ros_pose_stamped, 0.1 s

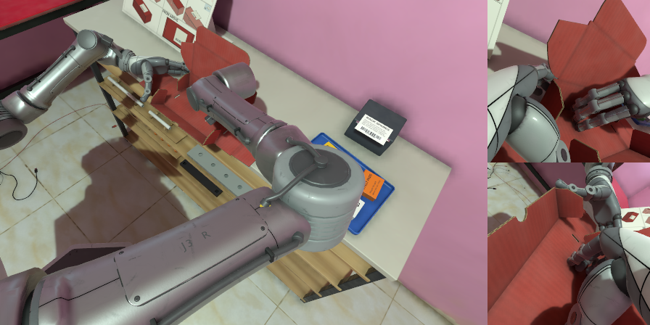R 656 38 776, 24 5 -97, -5 100 4, 99, tips 9 -7 133, 24 108 136, 6 107 135, -12 109 131. L 626 158 799, -19 -93 -31, -98 19 2, 104, tips 6 34 118, 25 -137 117, 7 -136 118, -11 -138 114. Base. Camera 280 -366 1372, 45 30 -84, 66 -75 9
right_pose: {position: {x: 0.6561, y: 0.0378, z: 0.7761}, orientation: {x: -0.021, y: 0.992, z: 0.020, w: 0.119}}
right_gripper: {position: 0.0989}
right_thumb: {thumb_x: 0.0091, thumb_y: -0.0074, thumb_z: 0.1334}
right_index: {index_x: 0.0235, index_y: 0.1079, index_z: 0.1362}
right_middle: {middle_x: 0.0064, middle_y: 0.1074, middle_z: 0.1355}
right_ring: {ring_x: -0.0116, ring_y: 0.1090, ring_z: 0.1310}
left_pose: {position: {x: 0.6265, y: 0.1584, z: 0.7989}, orientation: {x: 0.519, y: -0.622, z: 0.367, w: 0.458}}
left_gripper: {position: 0.1037}
left_thumb: {thumb_x: 0.0062, thumb_y: 0.0344, thumb_z: 0.1179}
left_index: {index_x: 0.0253, index_y: -0.1374, index_z: 0.1169}
left_middle: {middle_x: 0.0066, middle_y: -0.1363, middle_z: 0.1183}
left_ring: {ring_x: -0.0112, ring_y: -0.1378, ring_z: 0.1138}
base: {forward: 0.0000, left: 0.0000, turn_left: 0.000}

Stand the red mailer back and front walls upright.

right_pose: {position: {x: 0.6536, y: 0.0372, z: 0.7663}, orientation: {x: -0.017, y: 0.993, z: 0.027, w: 0.113}}
right_gripper: {position: 0.0838}
right_thumb: {thumb_x: 0.0092, thumb_y: -0.0018, thumb_z: 0.1348}
right_index: {index_x: 0.0243, index_y: 0.1077, index_z: 0.1360}
right_middle: {middle_x: 0.0064, middle_y: 0.1076, middle_z: 0.1355}
right_ring: {ring_x: -0.0112, ring_y: 0.1096, ring_z: 0.1314}
left_pose: {position: {x: 0.6237, y: 0.1492, z: 0.7914}, orientation: {x: 0.540, y: -0.605, z: 0.413, w: 0.415}}
left_thumb: {thumb_x: 0.0063, thumb_y: 0.0350, thumb_z: 0.1174}
left_index: {index_x: 0.0247, index_y: -0.1364, index_z: 0.1176}
left_middle: {middle_x: 0.0067, middle_y: -0.1368, middle_z: 0.1176}
left_ring: {ring_x: -0.0113, ring_y: -0.1378, ring_z: 0.1138}
